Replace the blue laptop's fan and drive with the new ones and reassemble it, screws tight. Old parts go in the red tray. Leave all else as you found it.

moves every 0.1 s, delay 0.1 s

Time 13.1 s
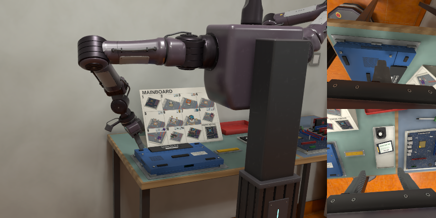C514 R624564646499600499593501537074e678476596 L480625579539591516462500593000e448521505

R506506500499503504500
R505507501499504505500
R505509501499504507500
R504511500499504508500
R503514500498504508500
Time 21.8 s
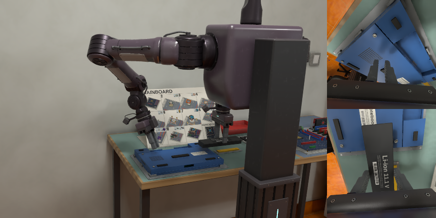C514 R574625611500600500462500593057e639524637 L494627585537590478552500585014e450519545

R543509498 L493499496500538501500
R528518498 L492499497500539500500
R514525499 L491500498500538500500
R505524500 L490500499501538499500
R501518499 L491500499502538498500
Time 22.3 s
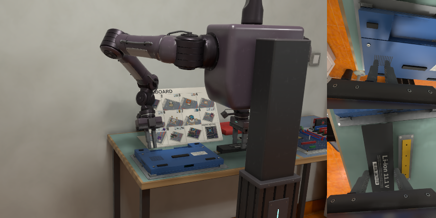C514 R590633611500600500462500593057e651527633 L491627584515591460594500535014e457515559

R500510498 L492500499504537496500e505498507
R500505498500500500517 L493500499506537493500e500497499
L493500500507537492500e496495494
R500499499 L494500502507536492500e493500490
L495501502506536492500e489507485
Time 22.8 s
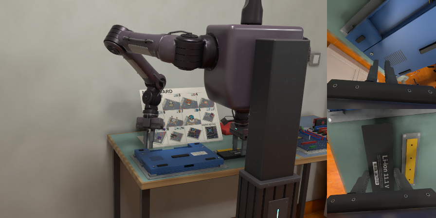C514 R591639611500600500462500593057e650531633 L486627584495594466593492463014e459512562

L495501501506537492500e487509481
L495500502507537492500e487507478
L495500502507537492500e486508474
L496500502507537492500e487510473
L496500501506536492500e488509472
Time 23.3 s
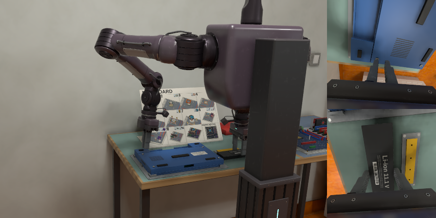C514 R591639611500600500462500593057e650530633 L483628586491598484545490411014e452516549

L497500501506535493500
L497499501506532493500
L499499501504524495500
L500500500502515497500
L500500500501507498500
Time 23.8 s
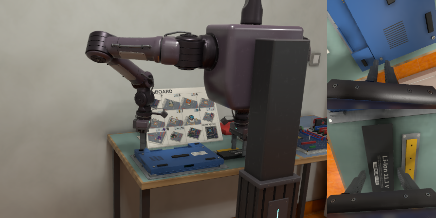C514 R590639611500600500462500593074e650530633 L481628586499600499485499401014e448518535

hold
L501499499
hold
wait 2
R500491499
R499482500500501500460
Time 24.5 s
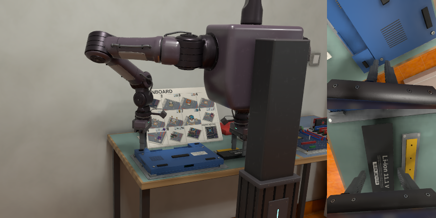C514 R591639611500600500462500593074e650530633 L481628587500600500479500402014e447518534

R492477501500507500460e495488504
R483475501500515500460e486489507
R474483503500525500460e476497508
R466493504500533500460e469505509
R462498504500536500500e465509508
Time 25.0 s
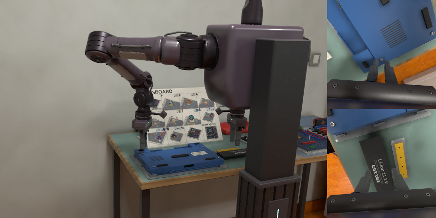C514 R583628611500600500485500599040e645526635 L481628586500600500479500402014e447518534

R461499504500537500500e464509506
R461499504500538500500
R462499504500538500500
R464500504501535500500 L501499499
R468500503501532500500
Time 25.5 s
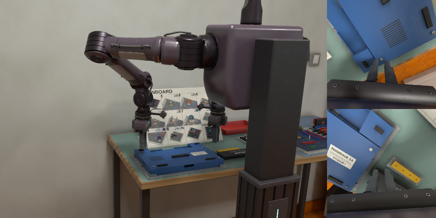C514 R561627613500600499553500585014e625532637 L481628587500600500479500402014e447518534

R476499502500524501500
R486499502500515501500
R494499501500507500500
R499500499500502500500
R501500499
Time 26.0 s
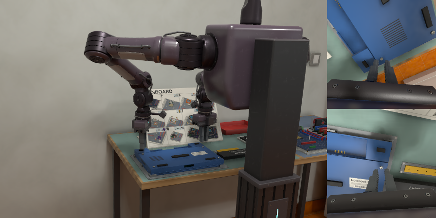C514 R549627614501600500581500558014e615536636 L481628587501600500479500402014e447517534

hold
hold
hold
R502499500
hold
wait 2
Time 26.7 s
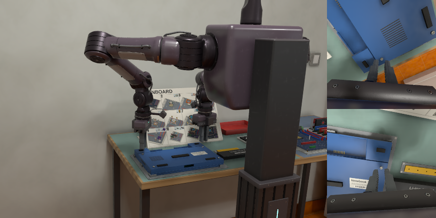C514 R549627615500600500581500558014e615536636 L481628587501600500479500402014e447517534

R501507499 L501506499
R502513499 L501512499
R502515499 L501514499
R501512500e497503499 L501512499
R501508499 L502508499
R501504500 L501504499
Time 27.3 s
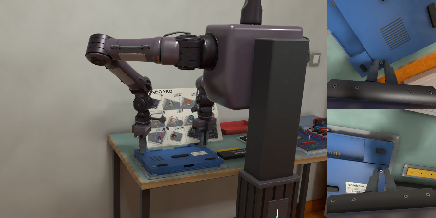C514 R549634614500600499581500558014e615538635 L481634586501600500479500402014e448520536

R501503499 L501503499
R501503499 L501502500
L501501500
hold
hold
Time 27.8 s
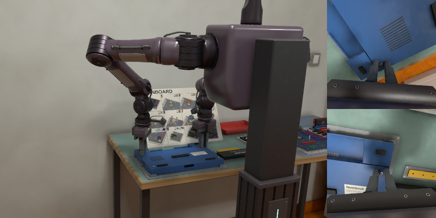C514 R549635614500600500581500558014e614539635 L481635586500600500479500402014e448521537

R501502499500500500486 L501500500500501500486
hold
hold
hold
hold
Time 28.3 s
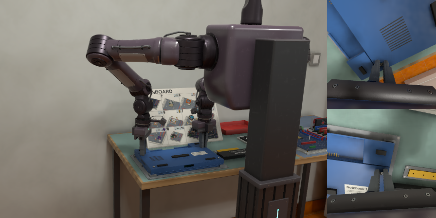C514 R549635614500600500581500558008e614539635 L481635586500600500478500402008e448521537

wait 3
R502501500
R502500500500496500500 L501499499500496500500
R502499500500478500500 L501499500500478500500
R502499500500459500500 L501499500500459501500
R502499499500450500500e492485502 L501499500500450501500e499505500
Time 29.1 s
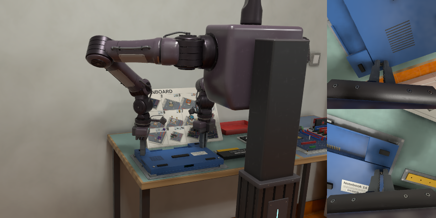C514 R549635614500600500566500575008e614538635 L481635586500600500501500400007e448521536

R502499499500449500500 L501499499500449500500
R502499499500449500500 L501499499500449500500
R502499499500449500500e490484501 L501499499500449500500
R502499499500449500500 L501499499500449500500
R502499499500449500500 L501499499500449500500e501503501
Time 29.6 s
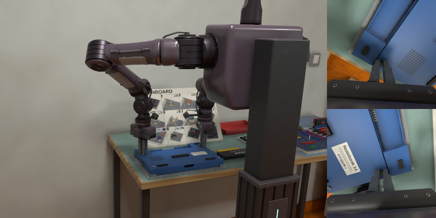C514 R549635614500600499474501597008e610530636 L481635586500600500584500445007e448525534

R502499499500449500500 L501499499500449501500
R502499499500449500500e489484499 L501499499500449501500
R502499499501449500500 L501499499500449500500
R502499499501449500500 L501499499500449500500
R502499499500449500500e492492498 L501499499500449500500
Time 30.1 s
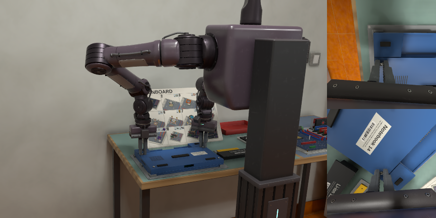C514 R549635614500600500405500532008e605521636 L480635586500600500592500540007e448527532

R502499499500449500500e496497500 L501499499500449500500
R502499499500449500500e498499500 L501499499500449501500
R502499499500449500500e499501501 L501499499500449500500
R502499499500449500500e499499500 L501499499500449500500
R502499499500450500500e499501500 L501499499500449500500
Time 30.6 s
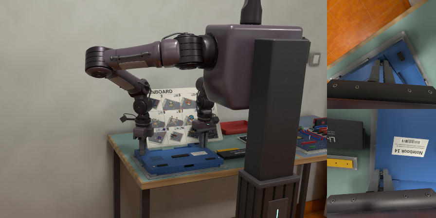C514 R549635614500600500421500439008e603519635 L480635586500600500518500598007e448530530

R502499499500449500500e499499500 L501499499499449500500
R502499499500449500500e499500500 L501499499499449500500
R502499499500449500500e500502500 L501499499500449500500
R502499499500449500500e500501500 L501499499500449500500
R502499499500449500500e499502501 L501499499500449501500
